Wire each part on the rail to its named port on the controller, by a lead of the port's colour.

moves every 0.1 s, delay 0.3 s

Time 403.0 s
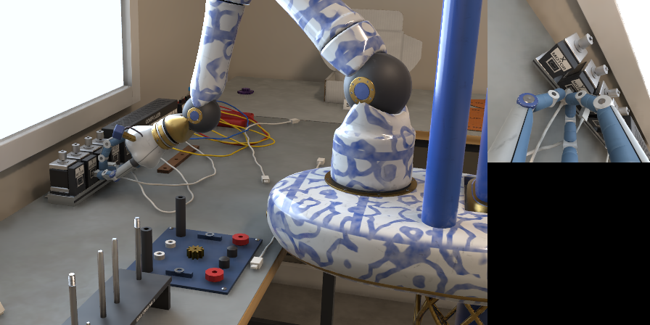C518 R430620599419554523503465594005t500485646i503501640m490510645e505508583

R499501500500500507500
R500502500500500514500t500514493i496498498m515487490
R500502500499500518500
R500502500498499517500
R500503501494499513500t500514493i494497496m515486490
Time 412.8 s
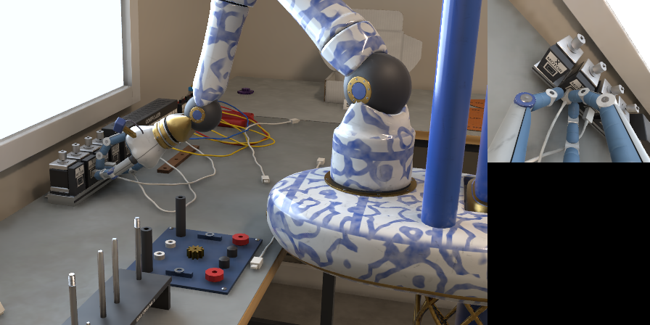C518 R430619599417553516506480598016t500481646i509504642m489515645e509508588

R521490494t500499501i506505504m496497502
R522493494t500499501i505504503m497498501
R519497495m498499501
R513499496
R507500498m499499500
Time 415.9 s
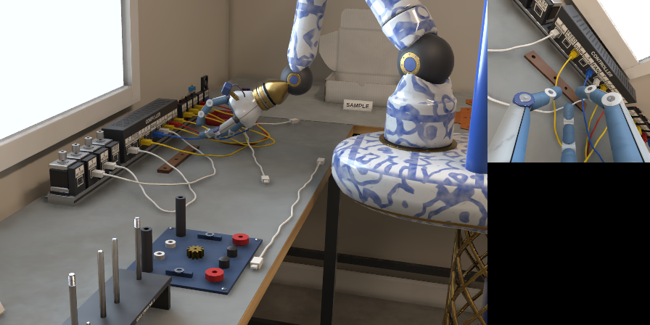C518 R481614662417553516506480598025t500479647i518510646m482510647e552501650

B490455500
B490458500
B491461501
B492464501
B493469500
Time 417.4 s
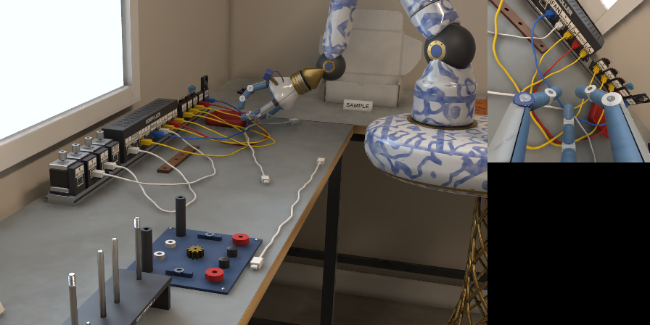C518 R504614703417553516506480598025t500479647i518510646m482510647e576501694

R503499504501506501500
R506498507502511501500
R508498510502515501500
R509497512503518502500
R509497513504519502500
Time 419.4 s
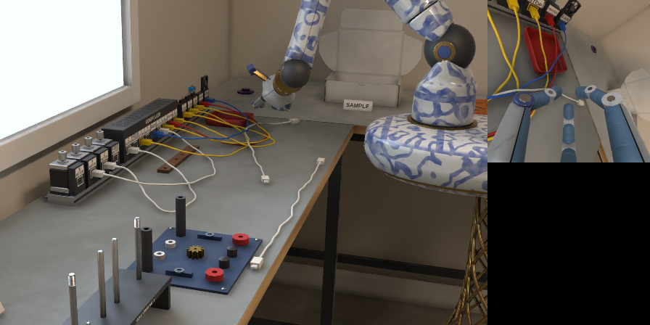C518 R520611727483547586587467536025t500479647i518510646m482510647e561505679

R508503517499520498500
R510505519498520498500
R511508521497519498500e496517519
R511510523496519499500
R511512524495519499500
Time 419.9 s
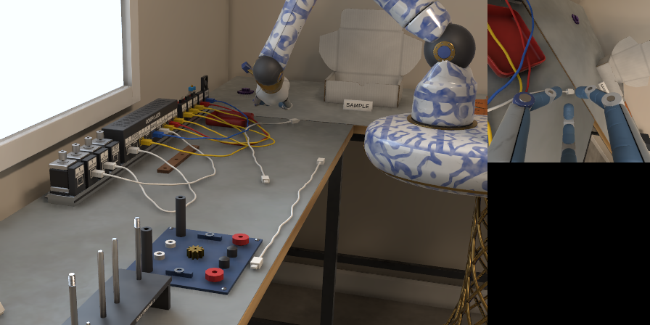C518 R525612736516548586593463503025t500479647i518510646m482510647e557511681

R511512522496520500500
R510512520496519500500
R508513515496518500500
R506512510496517500500
R503510506497513501500
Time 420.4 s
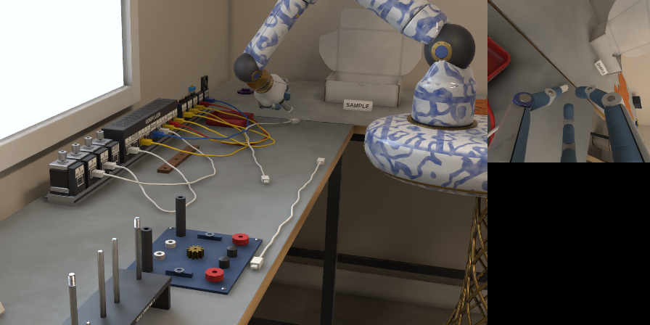C518 R532618747546554571588460473025t500479647i518510646m482510647e555520691

R502507504499508501500
R501503502500504500500
hold
hold
hold
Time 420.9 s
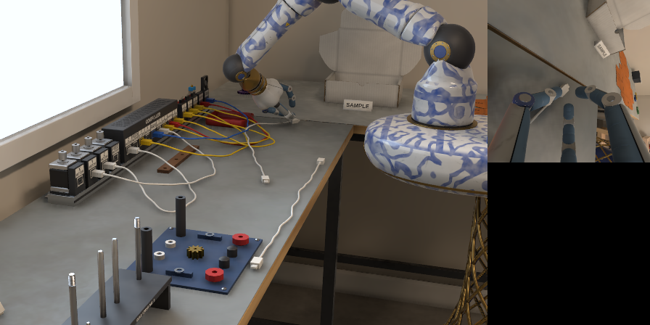C518 R535623751560557555580459456025t500479647i518510646m482510647e553531698

hold
R501501502500503500500
R503503505500506500500
R504505507500508500500
R505507508500508500500
R504509506500506500500
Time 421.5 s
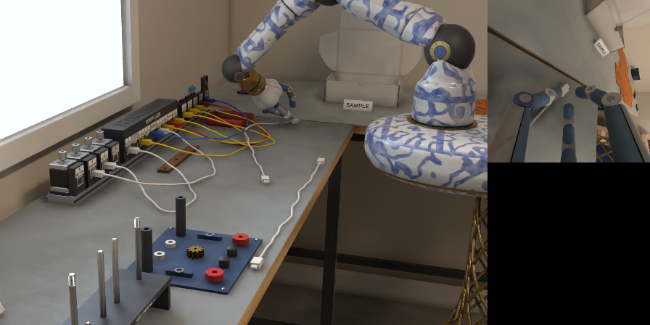C518 R535624751562557554578459453025t500479647i518510646m482510647e553532698

R503511503
R501508501
R501506500
hold
Rt500498500
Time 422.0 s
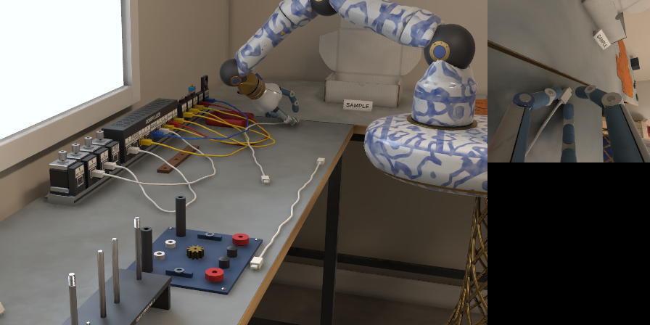C518 R538628754567557547573459446025t500479647i518510646m482510647e553538701

hold
Rm499500500
R500502500t500501501i498499500m501499500
Rt500503501i496498500m503498500
R500503500t500501501i498499500m501499500
R501503500t500502499i495497498m504497498
R501503500t500504498i492495496m508494496
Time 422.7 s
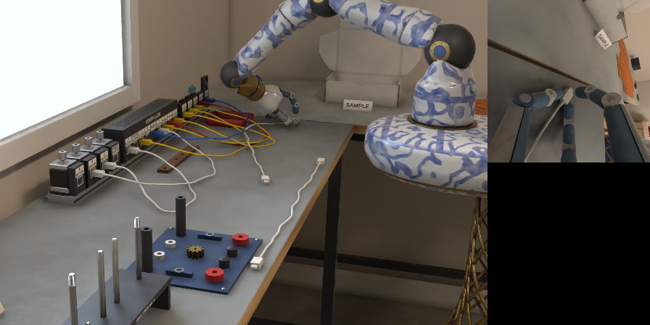C518 R537629754567557548573459446022t500482646i517510646m483510646e552539701

Rt500506497i490494495m510492495
hold
R501499499
R501495499
R500487500m506491496
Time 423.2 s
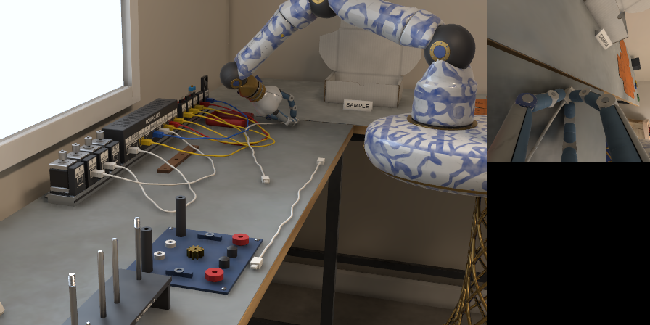C518 R537629754567557548573459446009t500485645i506504642m488510645e552540701

R500480500t500503499i503502502m502493498
R500477500t500501500i506503503m499495500
R500479500
R500487500
Rt500503499
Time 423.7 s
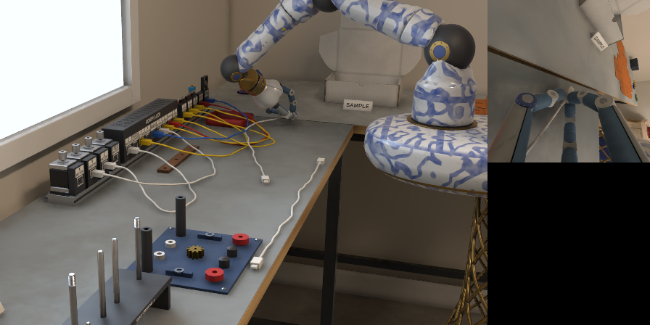C518 R538624754567557548574459446010t500484646i506504642m488509645e553536701

hold
hold
R498498500500498500500t500504498i498499499m505495497
R495496499500494500500t500505498
R491493499501488499500t500506498i497498499m506495497
R487491499501484499500
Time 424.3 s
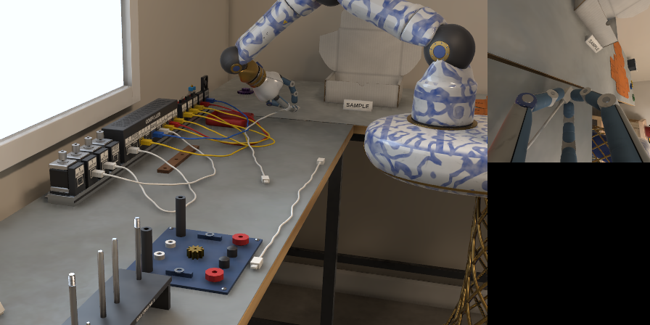C518 R538619754567557547573459446014t500484646i511506644m486508646e555532700

R485490499501482499500
R484489499501480499500
R484488500502479499500
R484488500502480499500m505493497
R484488499502480500500
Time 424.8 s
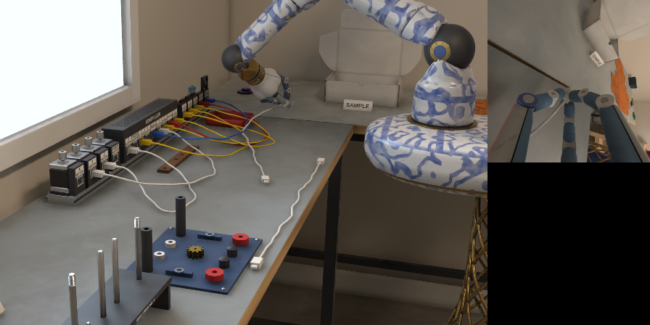C518 R532616754556556561583458462011t500485646i508504643m487509646e555526697

R485489499501479500500
R485489500501480500500
R485489500502480499500i499500499m505492496
R484489497502480500500i500501500m504493497
R483490493501480500500
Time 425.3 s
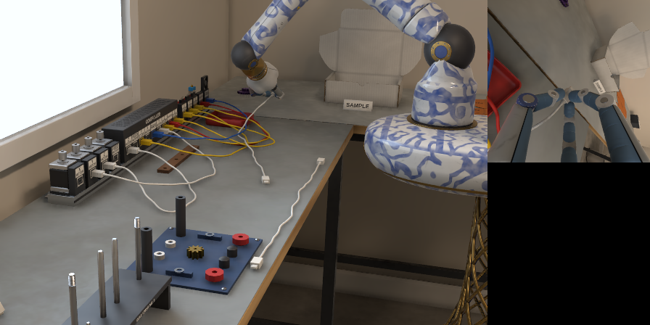C518 R522609754527553580591458497011t500485646i508504643m487509646e559515691

R482492487501480500500
R481494482501480500500
R480494479500479500500e510487495
R480494479500480500500
R480494479500480500500i499499499m505492496
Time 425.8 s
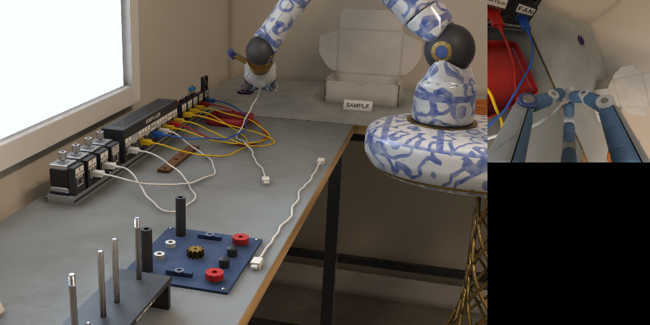C518 R512604751497550586586457528011t500485646i507505643m487509646e563507686

R479494478500479500500i500499500m504493497
R479495478499479500500
R479495479499480501500t500506497i499499500m506492496
R479495478500480501500i499500500m505492496
R479495477500480500500t500507497i498499499m507492496
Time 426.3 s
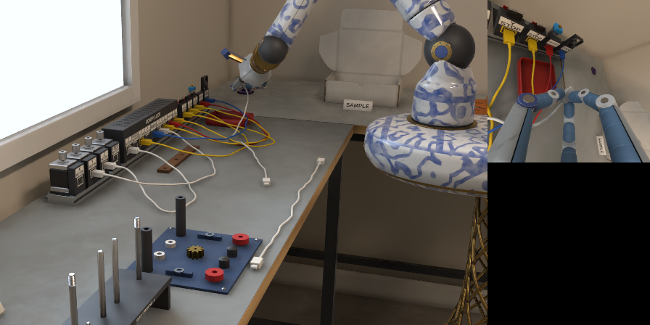C518 R501601741469550581571456555011t500484646i507504643m487508646e566503684

R479496473500480500500t501508496i497498498m509491494
R479499467500481500500t501509495i495497497m510490493
R479501457500483500500t501510495i495497497m511488492
R479502451500484500500t501509496i498499499m509489494
R480503449500485500500t501505498i504503503m503491497e494503496
